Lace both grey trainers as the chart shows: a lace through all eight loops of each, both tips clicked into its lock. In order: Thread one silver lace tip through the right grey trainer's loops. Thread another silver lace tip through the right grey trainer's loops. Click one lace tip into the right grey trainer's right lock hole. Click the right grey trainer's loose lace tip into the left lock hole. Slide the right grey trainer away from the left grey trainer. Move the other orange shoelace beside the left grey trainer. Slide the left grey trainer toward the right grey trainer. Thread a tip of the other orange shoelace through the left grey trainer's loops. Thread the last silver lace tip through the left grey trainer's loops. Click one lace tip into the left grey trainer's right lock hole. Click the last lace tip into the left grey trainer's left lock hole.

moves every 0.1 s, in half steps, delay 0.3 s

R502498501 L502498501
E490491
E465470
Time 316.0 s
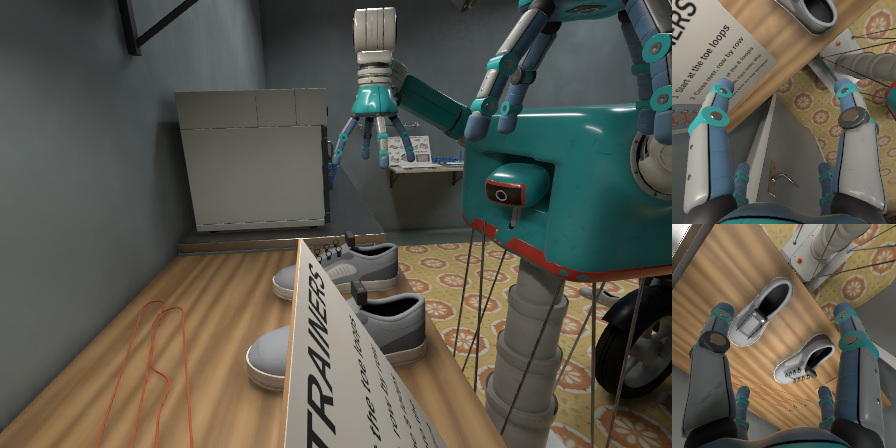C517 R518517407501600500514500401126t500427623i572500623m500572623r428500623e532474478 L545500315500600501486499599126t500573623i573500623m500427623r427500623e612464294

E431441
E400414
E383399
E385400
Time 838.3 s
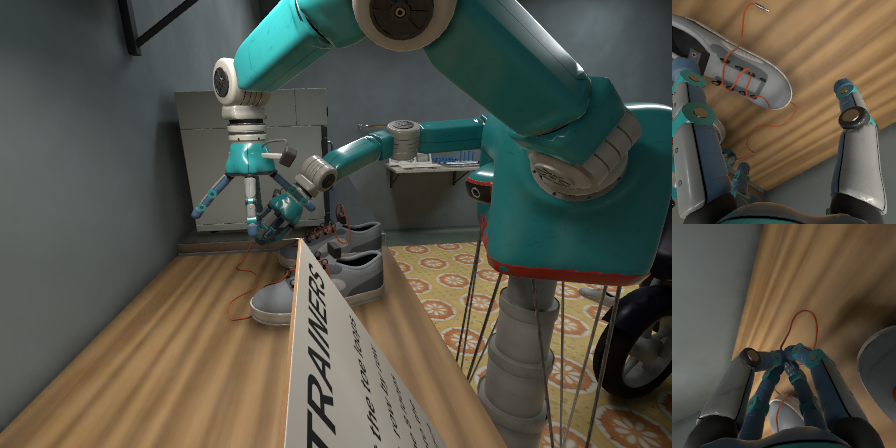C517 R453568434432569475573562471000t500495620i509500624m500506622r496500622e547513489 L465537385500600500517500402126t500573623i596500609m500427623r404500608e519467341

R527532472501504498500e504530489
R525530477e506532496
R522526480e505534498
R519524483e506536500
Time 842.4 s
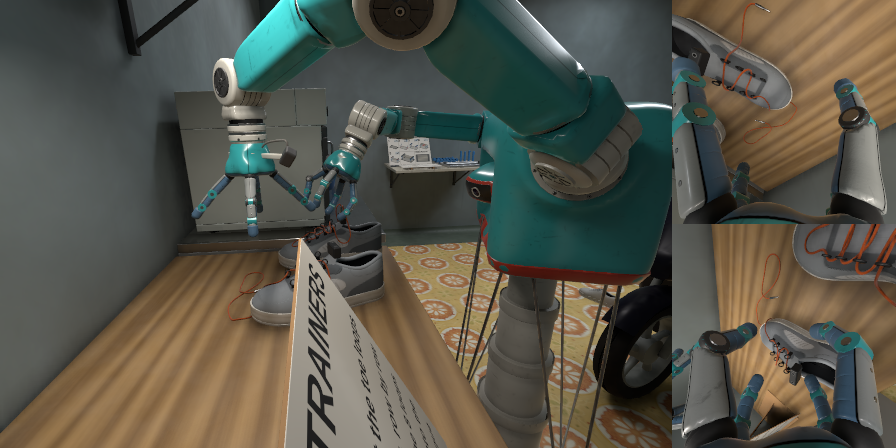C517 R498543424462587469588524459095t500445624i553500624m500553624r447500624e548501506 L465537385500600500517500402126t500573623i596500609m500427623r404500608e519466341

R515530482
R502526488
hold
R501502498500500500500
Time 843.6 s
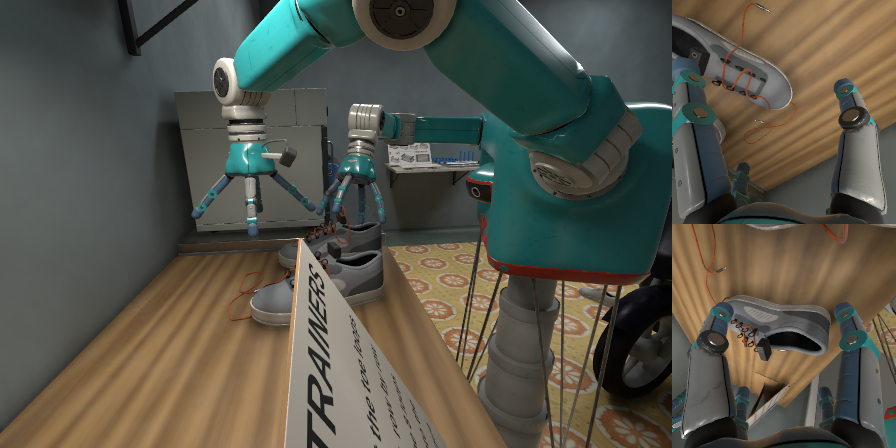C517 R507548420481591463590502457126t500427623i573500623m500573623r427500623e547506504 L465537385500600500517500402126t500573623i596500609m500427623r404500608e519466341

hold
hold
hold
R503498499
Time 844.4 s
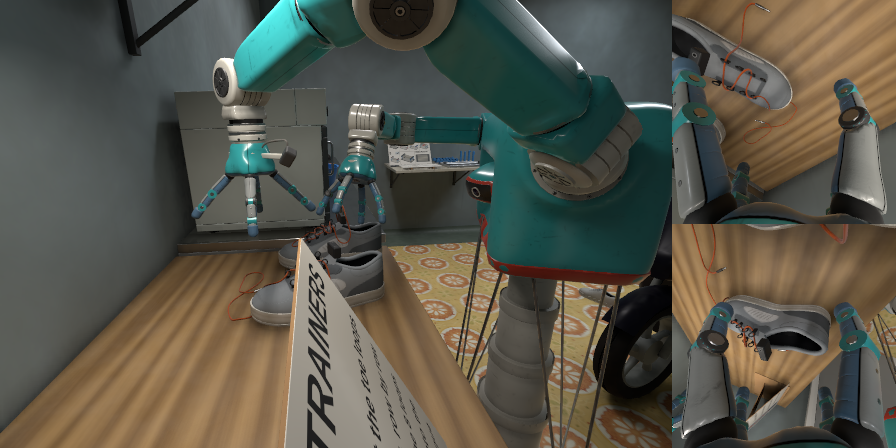C517 R507549419481591463590502457126t500427623i573500623m500573623r427500623e547506504 L465537385500600500517500402126t500573623i596500609m500427623r404500608e519466341

R520564467t500507502i490500503m500489503r510500503
R501564468t500501500i499500500m500499500r501500500
R491564471t500505502i490500502m500490502r510500502
R488560474t500497500i503500499m500503499r497500499
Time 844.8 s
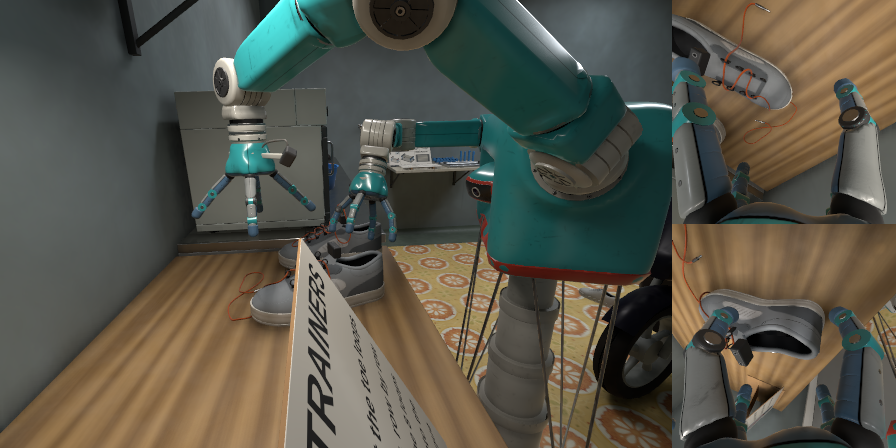C517 R513560413481591463590502457118t500434623i565500624m500566624r435500624e547512501 L465537385500600500517500402126t500573623i596500609m500427623r404500608e519466341

R492544480t500498499
R496528488i506500498m500506498r494500498
R498512495
hold
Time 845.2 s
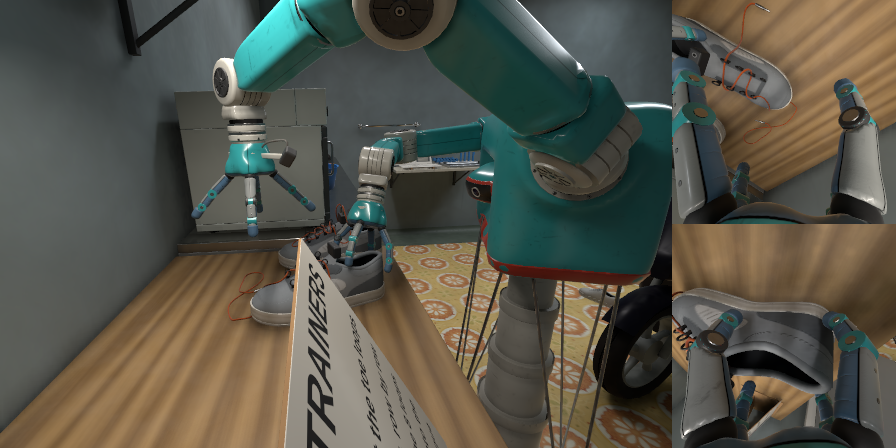C517 R511572408481591463590501457114t500435624i562500625m500562625r438500625e547518496 L465537385500600500517500402126t500573623i596500609m500427623r404500608e519466341

hold
Rt500506500i496500500m500496500r504500500
R503496499t500507500i495500500m500495500r505500500
Rt500505500i495500500m500495500r505500500
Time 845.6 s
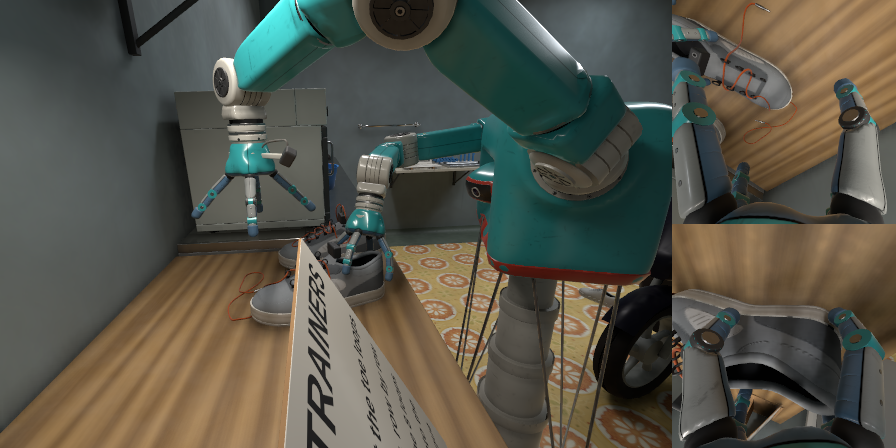C517 R510575407481591463590502457119t500434623i566500623m500566623r434500623e547520494 L465537385500600500517500402126t500573623i596500609m500427623r404500608e519466341

Ri495500500m500495500r505500500
Rt500501500i495500500m500495500r505500500
Rt500501500i495500500m500495500r505500500
Rt500502500i499500500m500495500r499500500
Rt500503500m500495500r499500500
Rt500503500m500495500
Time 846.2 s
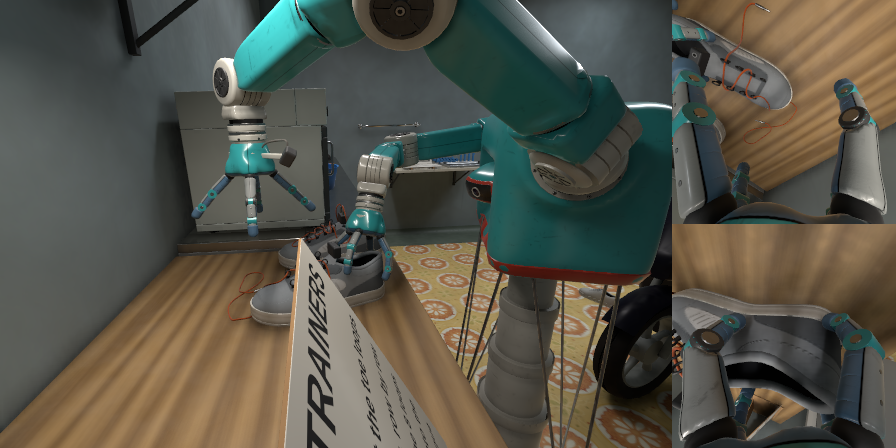C517 R510575407481591463590502457101t500441623i559500623m500556623r440500623e547520494 L465537385500600500517500402126t500573623i596500609m500427623r404500608e519466341

Rt500503500m500495500
Rt500503500m500495500
Rt500503500m500495500
Rm500499500
Rt500502500m500501500
Rt500502500
Rt500499500m500499500r501500500
Rt500510500i480500500m500480498r520500501
Rt500524498i461500496m500463492r539500497
Rt500533493i449500488m500453483r551500489
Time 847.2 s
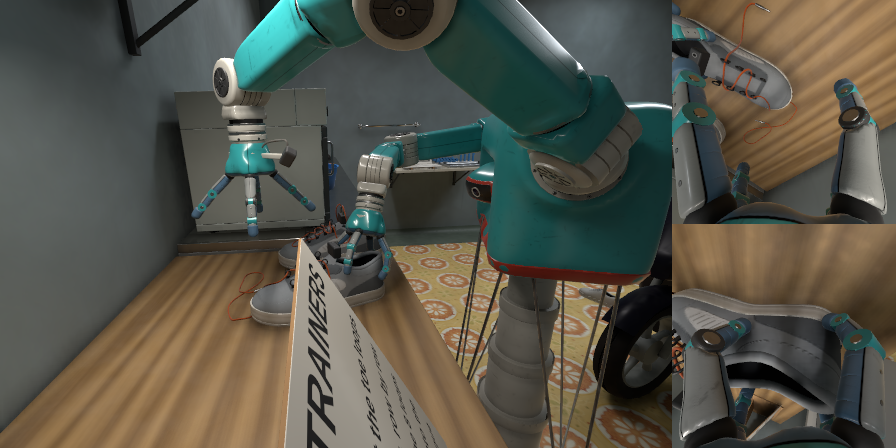C517 R510575407481591463590502457091t500447623i559500623m500552623r439500623e547520494 L465537385500600500517500402126t500573623i596500609m500427623r404500608e519466341

Rm500454484
Ri450500488r548500489
hold
hold
hold
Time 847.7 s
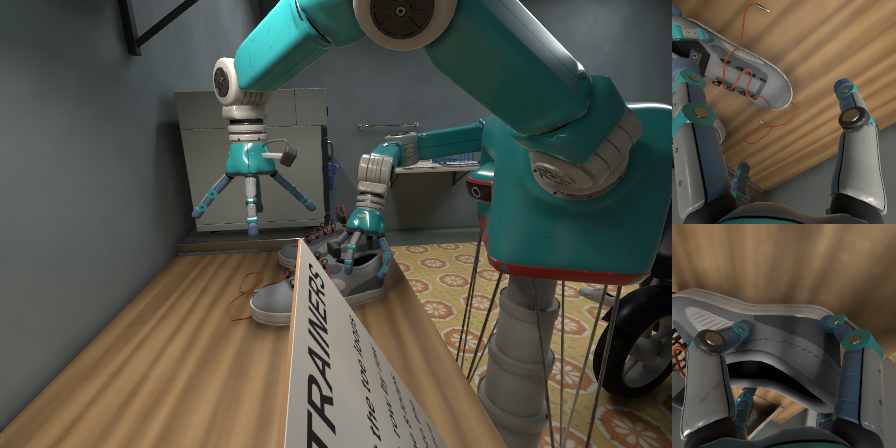C517 R510575407480591463590502457084t500450623i556500623m500547623r444500624e547520494 L465537385500600500517500402126t500573623i596500609m500427623r404500608e519466341

L499500504500498500500t500491500m500508500
L494506511500496500500t500488500m500512500
L487514519500494500500t500489499m500510499
L482518525500492500500t500492500m500509499
L478522530500490500500t500493500m500510499
L478524532499490502500t500494500m500511500
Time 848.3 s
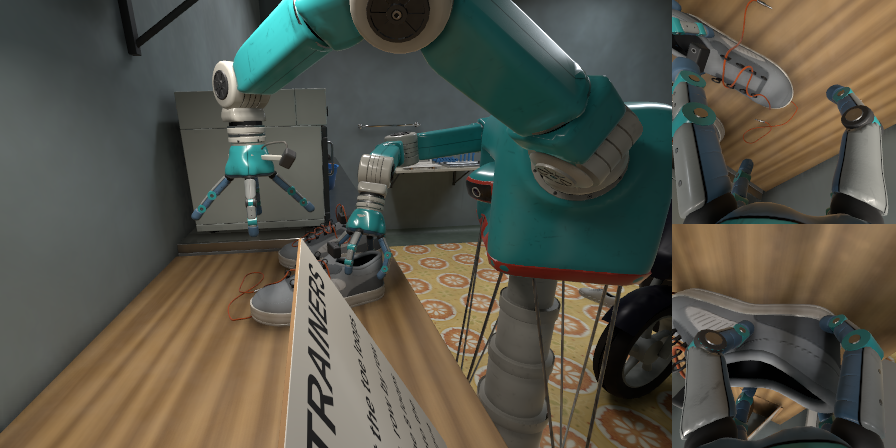C517 R510575407480591463590502457084t500450623i556500623m500547623r444500624e547520494 L464539388500600500520500402110t500561623i596500609m500438624r404500608e518468343

L478524532499490502500t500495500m500512500
L478522530502490501500t500494500m500512498
L478522530502490501500t500493500m500512495
L478522532500490500500t500492500m500512491
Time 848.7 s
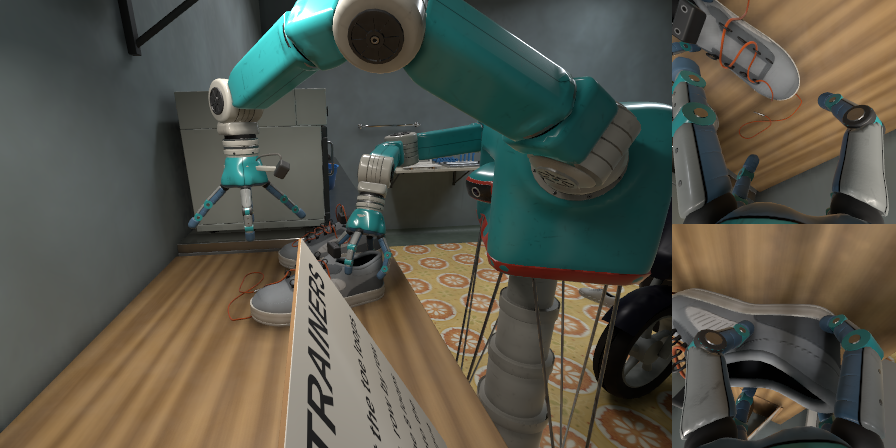C517 R510575407480591463590502457084t500450623i556500623m500547623r444500624e547520494 L459544394500600499527499404090t500553623i596500609m500450623r404500608e513472352

L478524532500490500500t500492499m500513490
Rm501455484 L478524530499490502500t500493497m500512493
Rm501455484 L481524529499490502500t500491493m500511496
Rm502455484 L483526530500490500500t500489491m500510499
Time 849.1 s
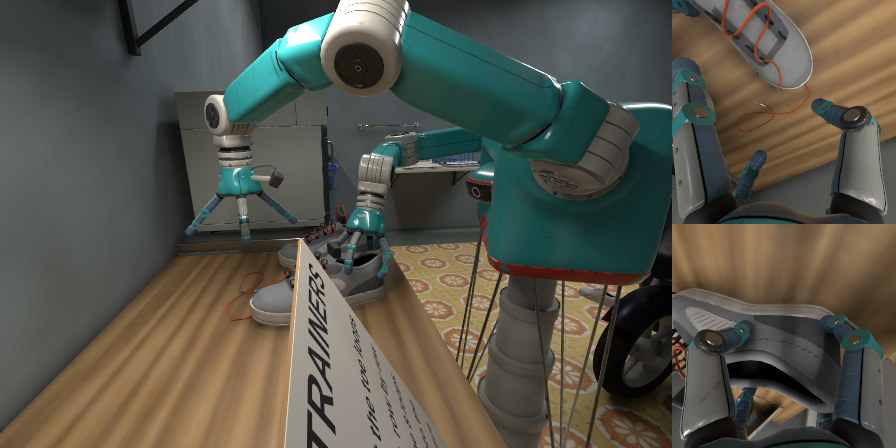C517 R510575407480591463590502457084t500450623i556500623m500547623r444500624e547520494 L454549400501600500533500406068t500546623i596500609m500465616r404500608e511476358

Rm502455484 L487528525502492501500t500488491m500512499
Rm502455484 L491528518501492503500t500491495m500505500
Rm502455484 L497530514499492502500t500493498m500505500
Rm502455484 L500532513500494500500t500495499m500503500
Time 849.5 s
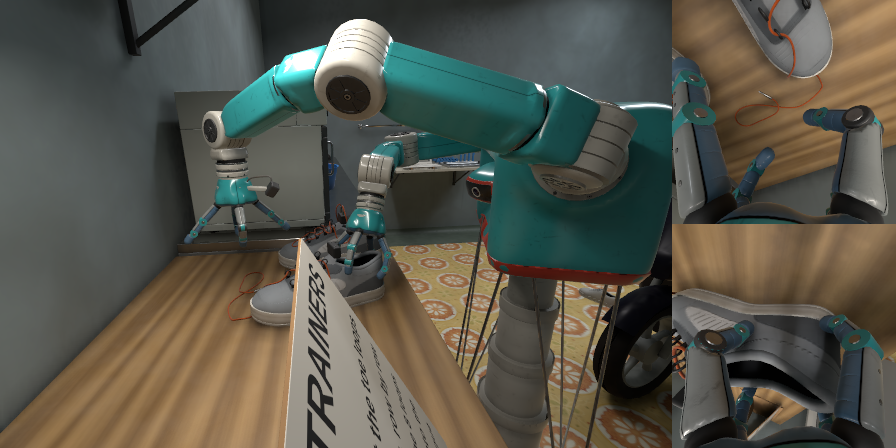C517 R510575407480591463590502457084t500450623i556500623m500547623r444500623e547520494 L450555407501600500540499409042t500533615i596500609m500478611r404500608e508483366

Rm502455484 L500532513500494500500t500495499m500503500
Rm502455484 L502532513500492500500t500493500
Rm502455484 L502532511500492500500
Rm502455484 L500532513500494500500t500495500
